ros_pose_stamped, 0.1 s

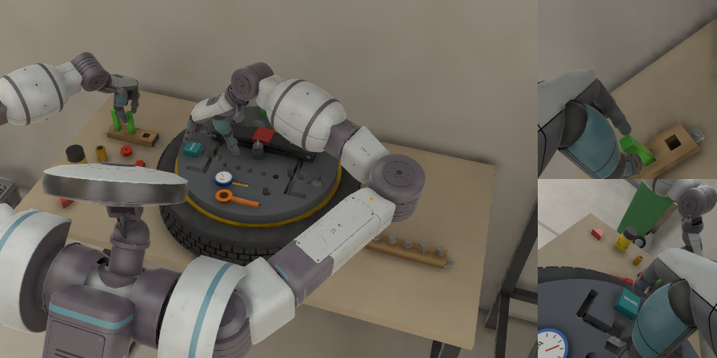R 694 61 212, 2 2 -100, -1 100 2, 84, tips 21 -13 152, 21 128 153, 8 54 95. L 860 412 103, 0 0 -100, -100 5 0, 17, tips 21 -32 153, 23 -84 155, 9 -54 93. Base. Camera -501 -511 1359, 68 23 -70, 32 -95 0
right_pose: {position: {x: 0.6941, y: 0.0608, z: 0.2117}, orientation: {x: -0.005, y: 1.000, z: 0.008, w: 0.011}}
right_gripper: {position: 0.0840}
right_thumb: {thumb_x: 0.0209, thumb_y: -0.0133, thumb_z: 0.1520}
right_index: {index_x: 0.0215, index_y: 0.1281, index_z: 0.1532}
right_middle: {middle_x: 0.0085, middle_y: 0.0542, middle_z: 0.0953}
left_pose: {position: {x: 0.8601, y: 0.4122, z: 0.1028}, orientation: {x: -0.688, y: 0.726, z: 0.001, w: 0.000}}
left_gripper: {position: 0.0169}
left_thumb: {thumb_x: 0.0213, thumb_y: -0.0318, thumb_z: 0.1533}
left_index: {index_x: 0.0229, index_y: -0.0838, index_z: 0.1552}
left_middle: {middle_x: 0.0088, middle_y: -0.0544, middle_z: 0.0930}
base: {forward: 0.0000, left: 0.0000, turn_left: 0.000}

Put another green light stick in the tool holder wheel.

right_pose: {position: {x: 0.6941, y: 0.0609, z: 0.2116}, orientation: {x: -0.005, y: 1.000, z: 0.008, w: 0.010}}
right_thumb: {thumb_x: 0.0214, thumb_y: -0.0128, thumb_z: 0.1524}
right_index: {index_x: 0.0215, index_y: 0.1277, index_z: 0.1534}
right_middle: {middle_x: 0.0086, middle_y: 0.0545, middle_z: 0.0930}
left_pose: {position: {x: 0.8600, y: 0.4123, z: 0.1027}, orientation: {x: -0.688, y: 0.726, z: 0.001, w: 0.000}}
left_gripper: {position: 0.0165}
left_thumb: {thumb_x: 0.0214, thumb_y: -0.0333, thumb_z: 0.1532}
left_index: {index_x: 0.0229, index_y: -0.0818, index_z: 0.1552}
left_middle: {middle_x: 0.0088, middle_y: -0.0544, middle_z: 0.0932}
base: {forward: 0.0000, left: 0.0001, turn_left: 0.000}
